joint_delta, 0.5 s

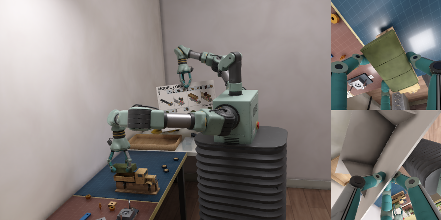R joints 142 49 -131 61 -115 154 -6, 446 -437 394, -17 20 -97, -63 73 26, 0, tips 0 -8 146, 5 5 146, -5 5 146. L joints 109 47 -116 94 -111 101 -70, 508 323 124, -6 10 -99, 14 -98 -11, 69, tips 0 50 147, 34 -20 146, -34 -21 146. Torso joints 319. Base. Camera -261 1431 704, 41 -88 -23, -91 -41 -8

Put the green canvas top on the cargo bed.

R503498497499500503497527t500523484i473483476m526483477 L497502501504500498504485t500481497i497513498m504514498 B500500500
